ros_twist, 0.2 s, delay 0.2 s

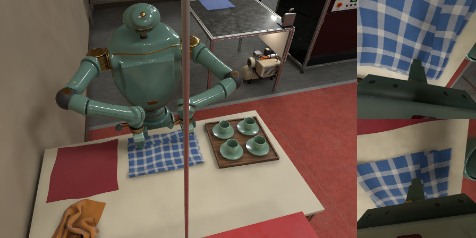R 479 -111 829, 0 0 -100, -100 0 0, 0. L 480 120 826, -1 1 -100, -100 -2 1, 0. Base. Camera 1304 -94 1774, -71 15 -69, 23 97 -2

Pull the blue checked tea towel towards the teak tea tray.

right_twist: {linear: {x: -0.001, y: -0.001, z: -0.003}, angular: {x: 0.00, y: 0.00, z: 0.00}}
right_gripper: {position: 0.000}
left_twist: {linear: {x: -0.001, y: -0.001, z: -0.002}, angular: {x: 0.00, y: 0.00, z: 0.00}}
left_gripper: {position: 0.000}
cmd_vel: {linear: {x: 0.000, y: 0.000}, angular: {z: 0.00}}
